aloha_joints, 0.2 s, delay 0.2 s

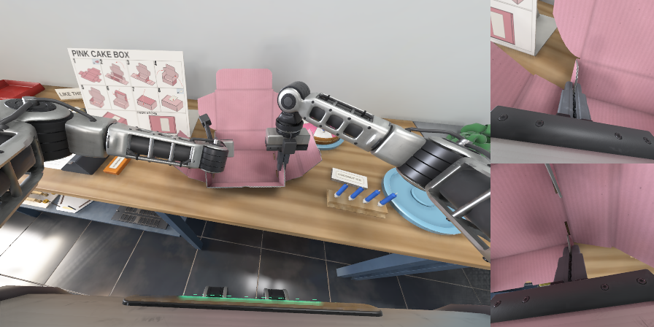R joints 63 24 -70 85 76 -103 55, 433 -100 64, -22 -1 -97, 5 -100 0, 2. L joints 77 28 -111 106 16 -82 106, 526 121 63, 80 18 -58, 16 -98 -9, 2. Torso joints 462. Base. Head 2 52. Camera 115 3 478, 62 2 -79, 3 -100 0
[1.347, 0.488, -1.937, 1.847, 0.271, -1.439, 1.842, 0.02, 1.106, 0.420, -1.223, 1.491, 1.322, -1.802, 0.959, 0.02, 0.462, 0.000, 0.000, 0.000, 0.033, 0.907]

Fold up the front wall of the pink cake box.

[1.351, 0.492, -1.934, 1.856, 0.280, -1.437, 1.834, 0.23, 1.110, 0.419, -1.220, 1.490, 1.323, -1.806, 0.955, 0.24, 0.462, 0.000, 0.000, 0.000, 0.033, 0.907]
